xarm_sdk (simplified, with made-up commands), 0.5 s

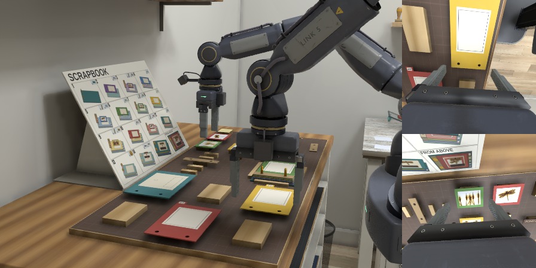R 632 -177 72, -1 1 -100, 1 -100 -1, 92. L 365 269 60, 0 0 -100, -100 -1 0, 108. Base. Camera 190 1128 374, 33 -92 -22, -94 -34 1
right.set_servo_cartesian([631.5, -176.8, 71.7, -179.6, 0.3, 0.8])
right.set_gripper_position(714)
left.set_servo_cartesian([365.0, 268.6, 59.7, 179.7, 0.0, -89.6])
left.set_gripper_position(837)
base.move(0.0, 0.0, 0.0)

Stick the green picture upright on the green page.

right.set_servo_cartesian([634.5, -179.1, 64.3, -179.9, 0.0, 0.8])
left.set_servo_cartesian([364.6, 269.0, 59.8, 179.8, 0.0, -89.6])
